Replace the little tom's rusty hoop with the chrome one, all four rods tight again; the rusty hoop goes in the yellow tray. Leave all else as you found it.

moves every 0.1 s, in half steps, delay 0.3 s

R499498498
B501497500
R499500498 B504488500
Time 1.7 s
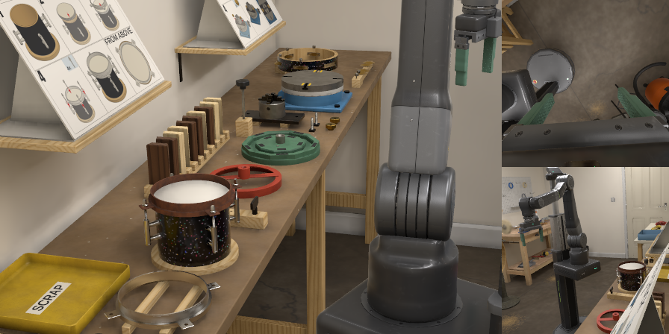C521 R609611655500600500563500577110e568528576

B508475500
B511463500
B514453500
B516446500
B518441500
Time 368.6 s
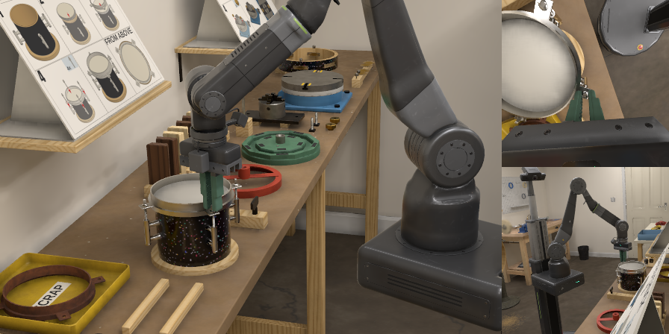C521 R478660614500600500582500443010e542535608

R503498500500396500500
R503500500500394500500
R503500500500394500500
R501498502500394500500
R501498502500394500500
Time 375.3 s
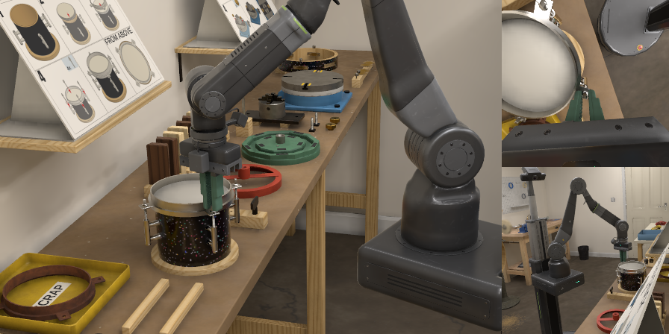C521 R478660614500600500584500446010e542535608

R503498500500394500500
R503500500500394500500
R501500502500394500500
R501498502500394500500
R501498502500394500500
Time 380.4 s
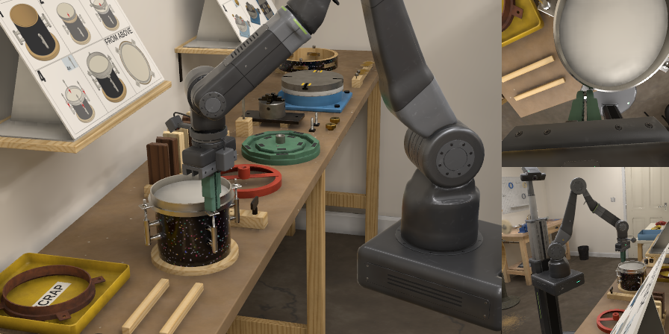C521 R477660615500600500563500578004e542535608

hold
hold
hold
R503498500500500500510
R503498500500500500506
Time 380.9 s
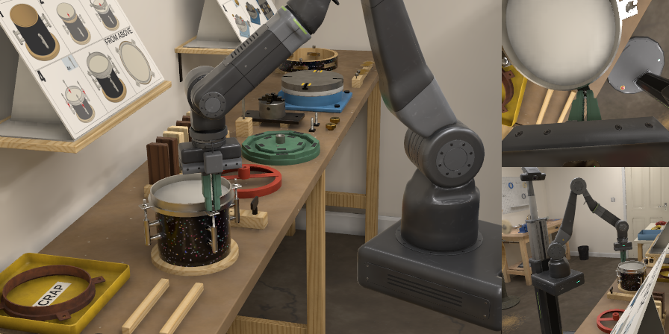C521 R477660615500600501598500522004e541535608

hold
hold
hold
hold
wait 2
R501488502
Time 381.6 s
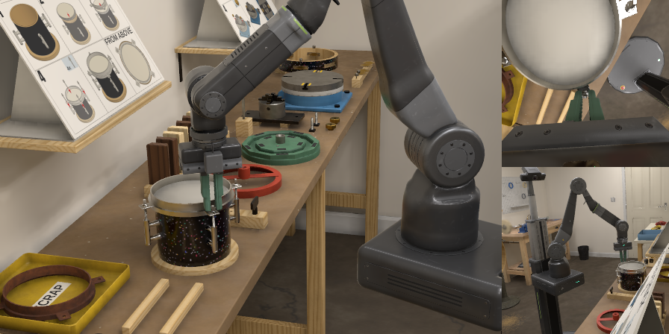C521 R478660614500600501598500522010e542535608

R501476504500498500500
R495466522503488503500
R488464547504476505500
R479476573505468506500
R472492590506466508500
R470500597508466506500
R469500600508466506500
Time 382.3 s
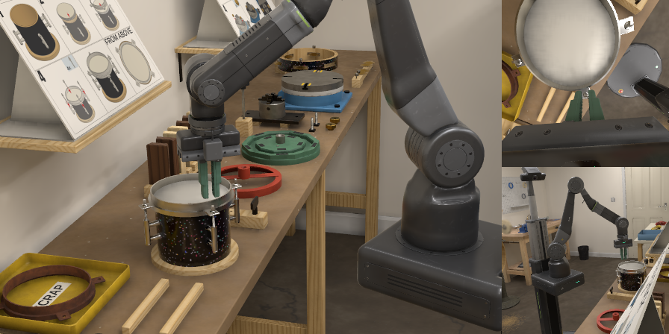C521 R476654619498600502595501531010e545533610

R469498600508466506500
R468498598506466508500
R470500597506466508500
R470498597508466506500
R470498597508466506500
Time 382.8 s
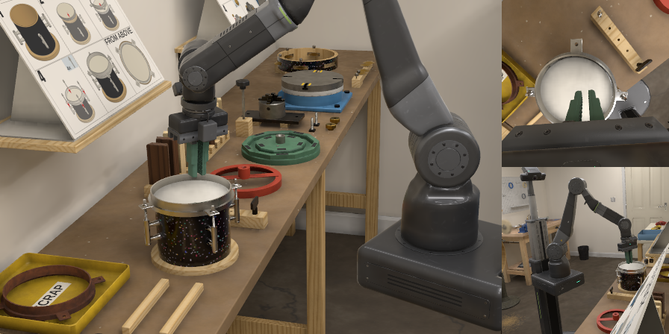C521 R468653645491599506580503559010e540535619

R470500597508466506500
R473508589508466506500
R475520576506468508500
R483546551506470508500
R491570526507472505500
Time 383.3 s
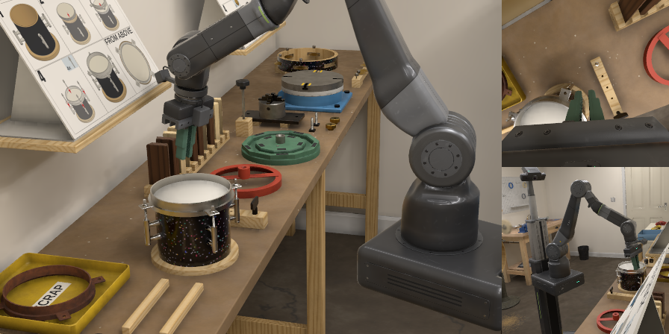C521 R459653671484598508557503582010e534540630

R498574507507478505500
R500564500504484505500
R504548499503490503500
R503534500
R502522499
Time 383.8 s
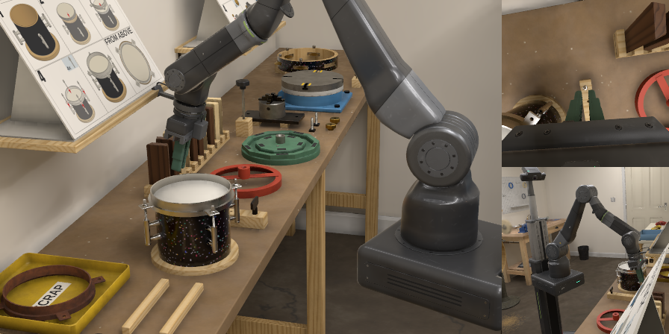C521 R455667683477597508534500594010e525547639

R502516499
R502508499
hold
hold
hold
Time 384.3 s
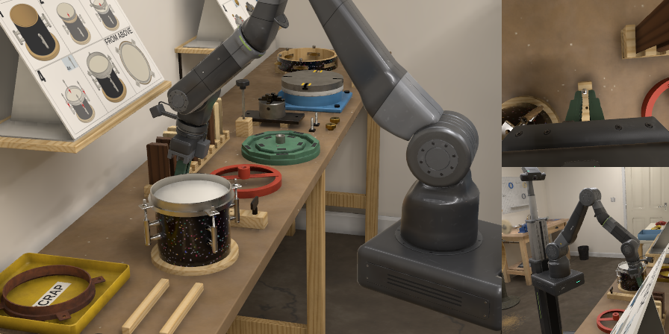C521 R455676683475596508529500596010e520551641

hold
R502510499499500496500
R500518497496500493500
R497518497498500494500
R499514498
R502512499
R503512500
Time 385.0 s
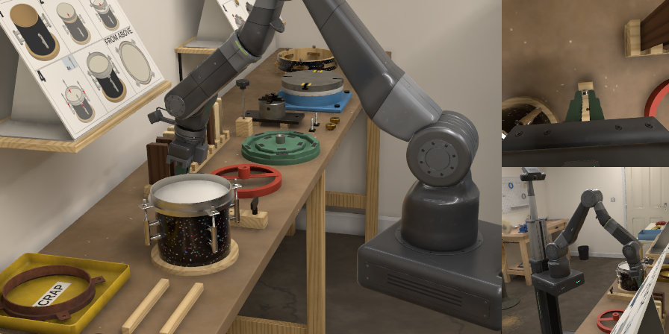C521 R455679683478597506529500596010e518553642

R503510500
R503506500
hold
hold
R502498499500500500490
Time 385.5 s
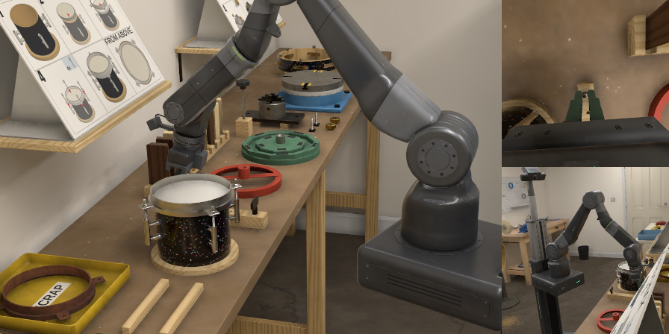C521 R455683683479598507529500596010e516555642

hold
hold
hold
hold
hold
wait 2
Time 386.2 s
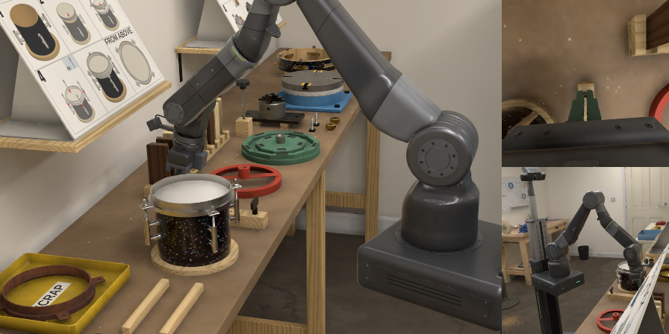C521 R455683683479598507529500596004e516556642

R503488500
R503476500
R503462500
R502452499
R502436499
R502422499
R501410502500500503500
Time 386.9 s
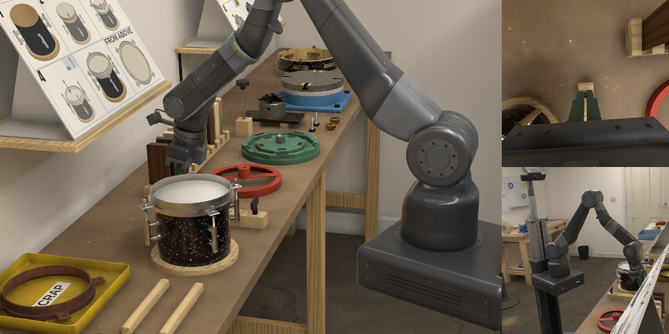C521 R455679683479597507529500596004e518553641

R500406500
R500406494
R501412483501500502500
R502434456
R503460429500500503500
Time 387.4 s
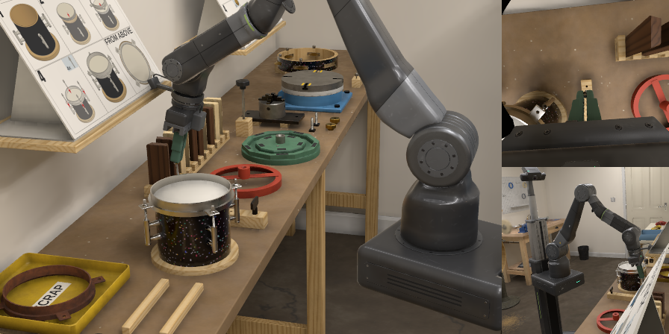C521 R455658683478597507529500596004e529544637

R501482418
R501494421501500502500
R501506433
R503514451
R502518475498500501500
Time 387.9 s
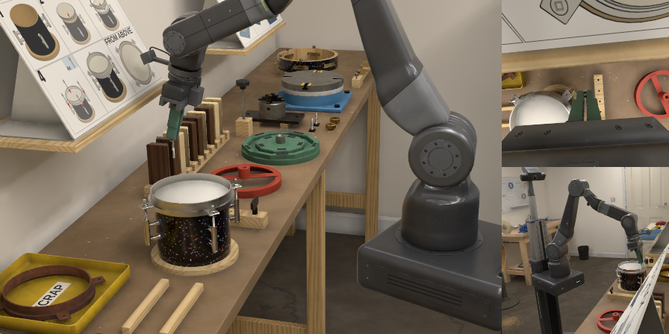C521 R454643669476597507529500596004e538537628

R502518493
R503516500
R503512500
hold
R503500500
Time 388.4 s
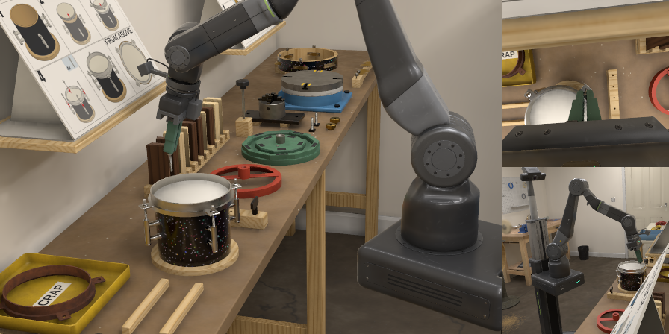C521 R454647659475597508530500595004e538537624

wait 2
R503500500
R503504500
R503508497
R502510499
R503510500
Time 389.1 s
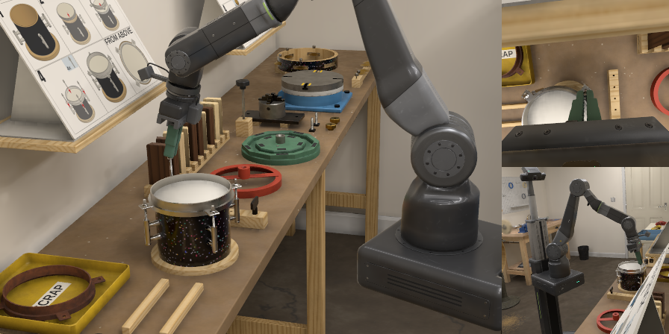C521 R454649659475597508530500596004e537537624

R503508500
R503508500
R502510499
R502510499
R503510500
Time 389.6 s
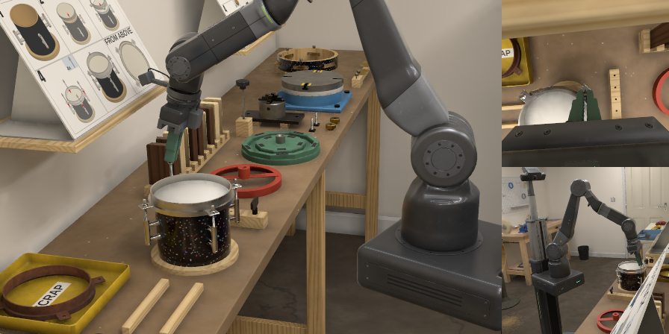C521 R454651659475597508530500595004e536538625

R503510500
R503510500
R504510499
R504508499
R502508499
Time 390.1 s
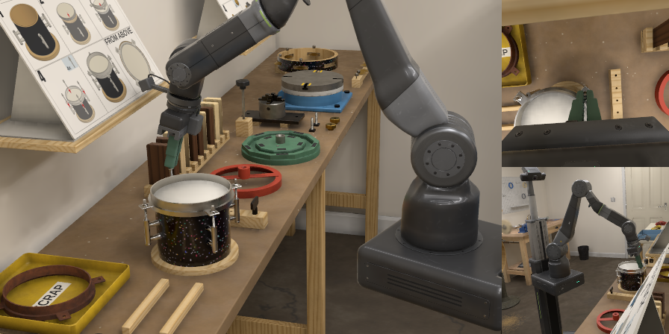C521 R454654659475597508530500596004e534539625

R502510499
R503510500
R503510500
R503510500
R503510500
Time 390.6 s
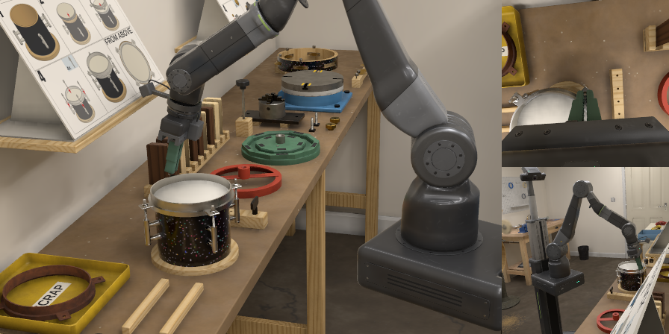C521 R454657658475597508530500596004e532540625

R503506500
R503498500
hold
hold
hold
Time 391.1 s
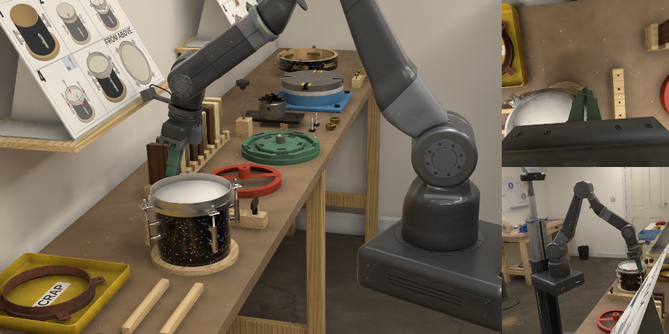C521 R454660658475597508530500596004e531541625

hold
hold
R503498500500500500510
R500498500500500500506
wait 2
R503498500
hold
R503498500498500494500
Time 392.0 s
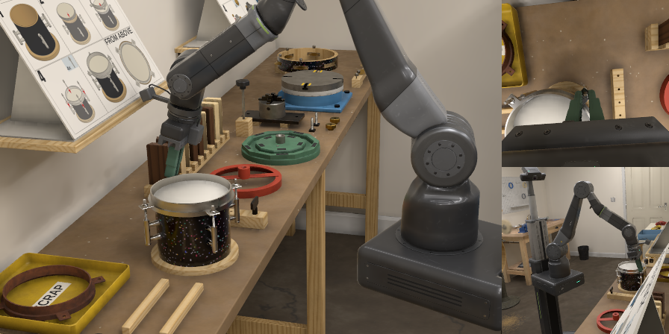C521 R454659659475597508530500595010e531541625

R503500500494500481500
R503502500492500470500
R504500499490500467500
R504498499491500474500
hold
R503498500499500496500
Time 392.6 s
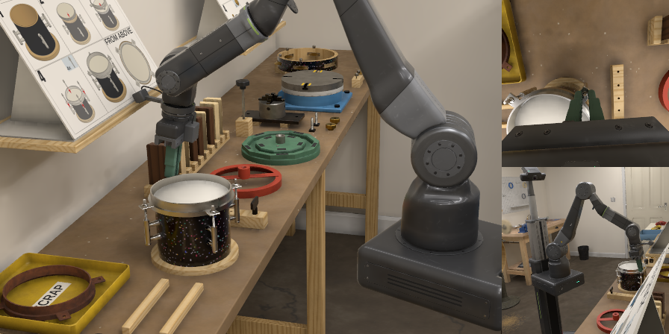C521 R454660659488599504530500596010e527543627

hold
R503500500500500500490
hold
R503498500
hold
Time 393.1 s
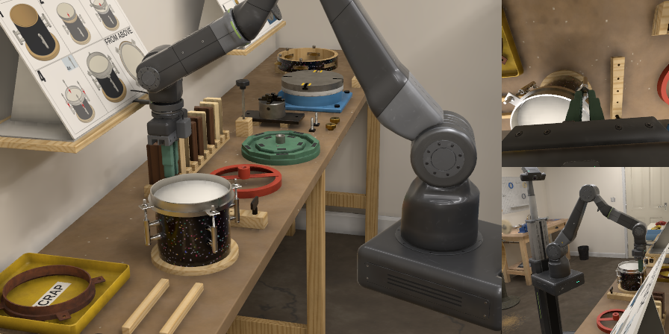C521 R454660658500600500530500596010e523546628

hold
hold
R503498500500524500500
R503498500500566500500
R503498500500594500500
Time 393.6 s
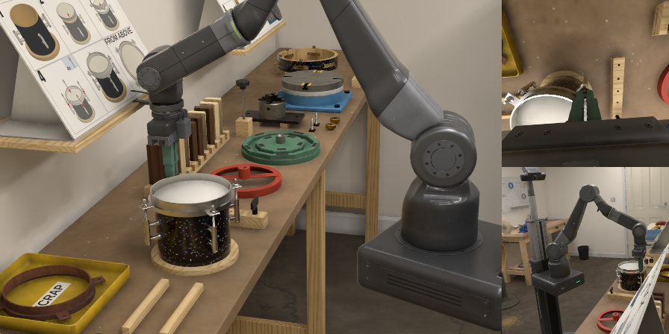C521 R454660658500600500530500596004e523546628

R503498500500604500500
R503498500500606500500
R503498500500606500500
R503498500500606500500
R503498500501606502500
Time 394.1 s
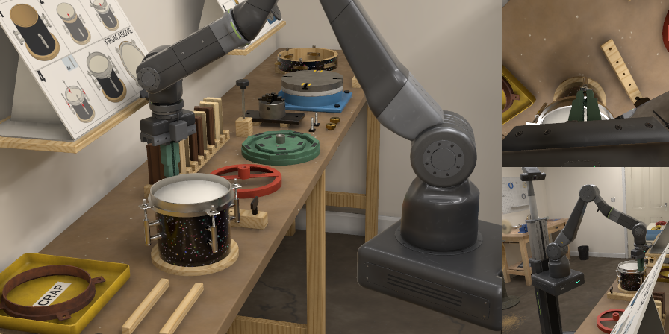C521 R454660658500600500579500562004e523546628

R503498500501582502510
R503498500500540500506
hold
hold
R503498500500476500500
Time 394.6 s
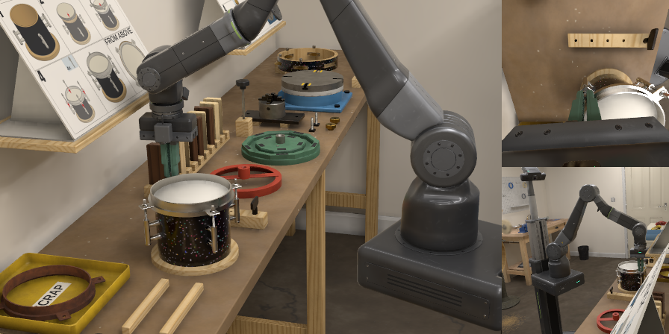C521 R454660658500600500597500475004e523546628

R503498500500434500500
R503498500500404500500
R503498500500396500500
R503498500498396501500
R503498500498394501500
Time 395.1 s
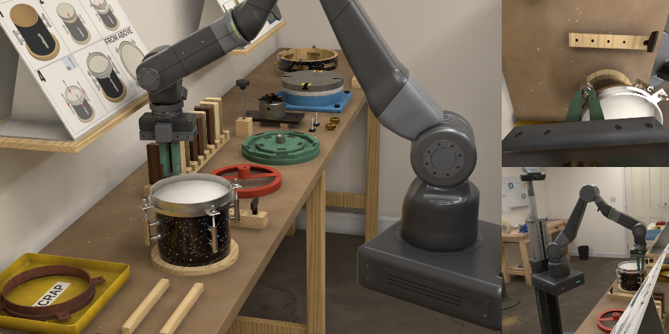C521 R454660659500600500600500492010e523546628

R503498500500394500500
R503498500500394500500
R502500499500394500500
R503500500500394500500
R503498500500394500500
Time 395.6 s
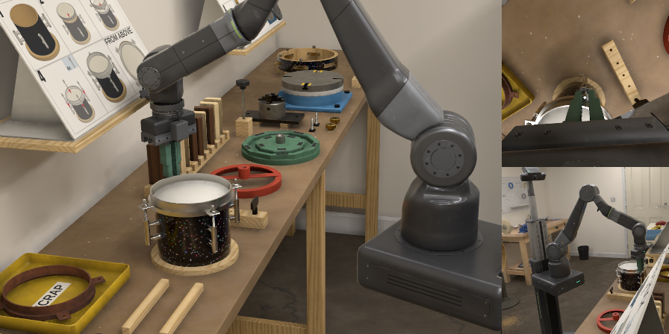C521 R454660659500600500563500578010e523546628

R503498500500396500500
R503498500501396502500
R503498500501394502500
R503498500500394500500
R502498499500394500500
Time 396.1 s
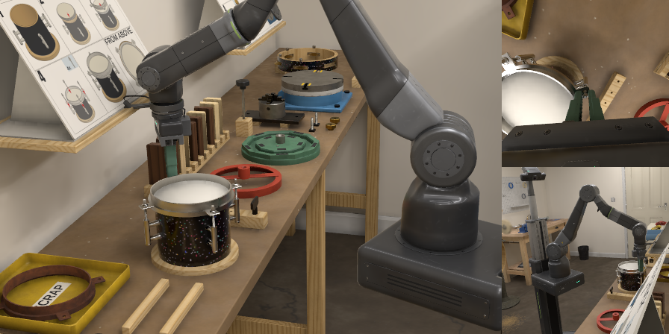C521 R454660659500600500470500595010e523546628

R503498500500418500500
R503498500500460500500
hold
hold
R503498500500500500490
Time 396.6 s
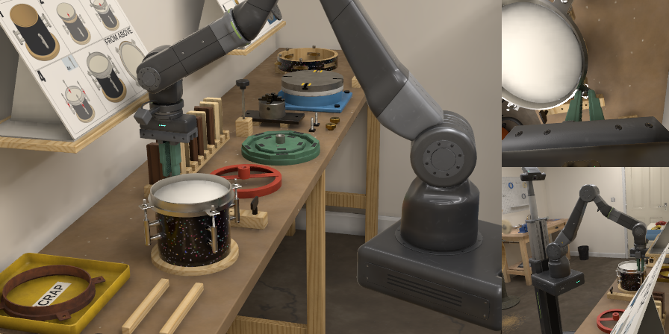C521 R454660658500600500406500534010e523546628

hold
hold
hold
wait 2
R503498500500524500500
R503498500500566500500
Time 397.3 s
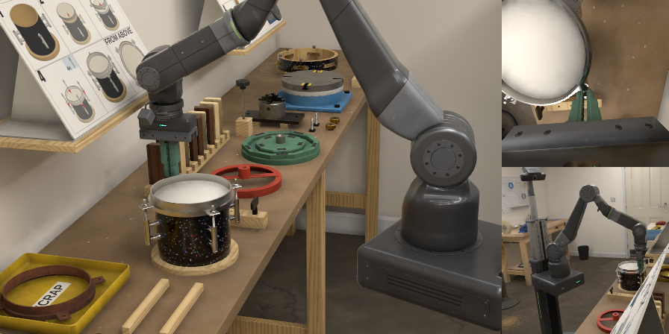C521 R454660659500600500405500530005e523546628

R503498500500594500500
R503498500501604502500
R503498500500606500500
R503498500500606500500
R503498500500606500500
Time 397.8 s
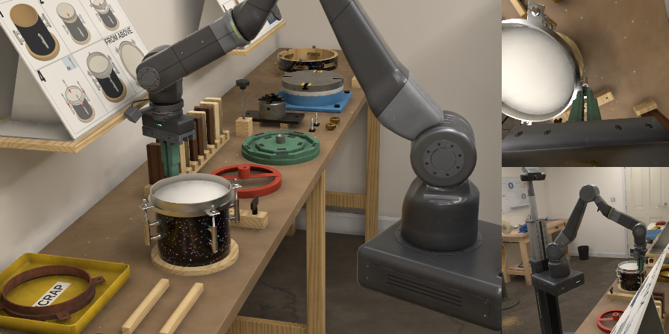C521 R454660659500600500431500572004e523546628

R503498500501604502500
R501498502500604500500
R501498502500606500500
R501498502500606500500
R501498502501606502500
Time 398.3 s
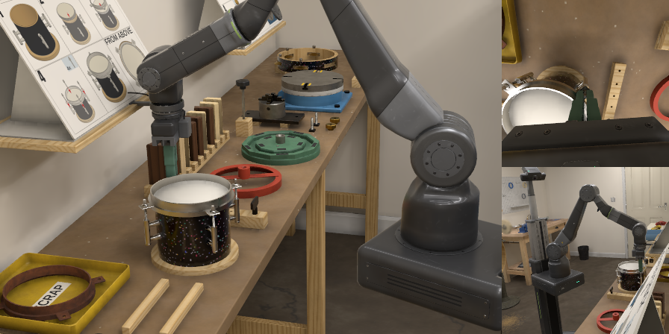C521 R454660658500600500522500598004e523546628

R501498502501606502500
R501498502501606502500
R501498502500606500500
R501498502500606500500
R504498502501582502510
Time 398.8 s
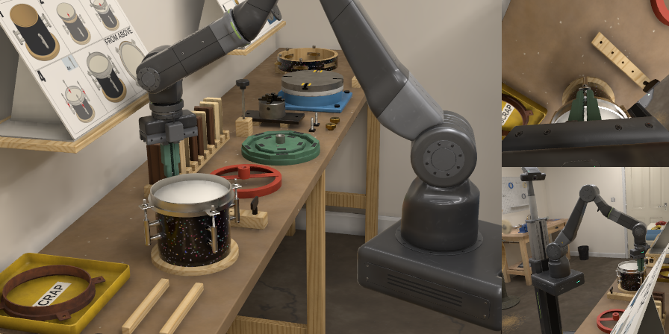C521 R454660658500600500593500536004e523546628

R504498502501540502506
hold
hold
hold
hold
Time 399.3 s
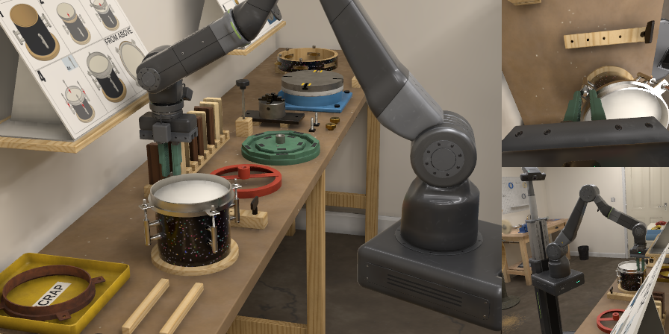C521 R454660659500600500595500470014e523546628

R502500499500476500500
R502500499500436500500
R503498500500406500500
R503498500500396500500
R503498500500394500500
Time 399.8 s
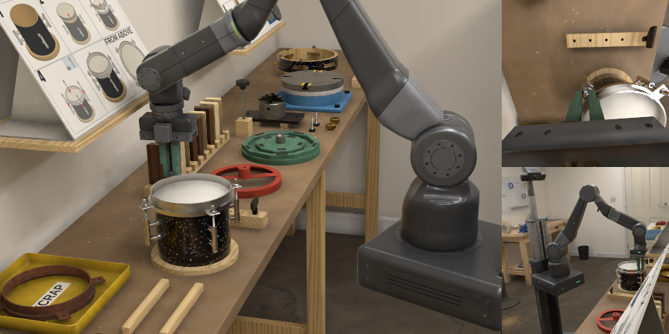C521 R454660658500600500599500483010e523546628

R503498500500394500500
R503498500500394500500
R503498500500394500500
R503498500500394500500
R503498500500394500500
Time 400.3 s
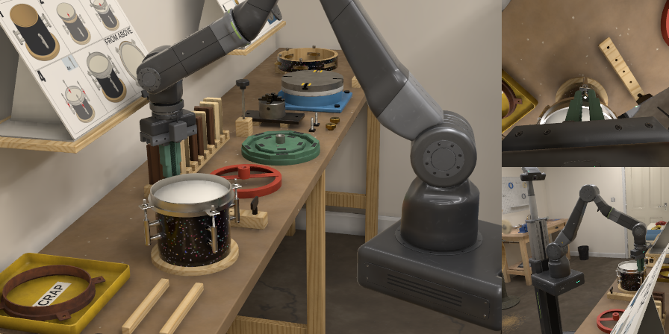C521 R454660658500600500570500571010e523546628

R503498500500394500500
R503498500500396500500
R503498500500396500500
R503498500500394500500
R503498500500394500500
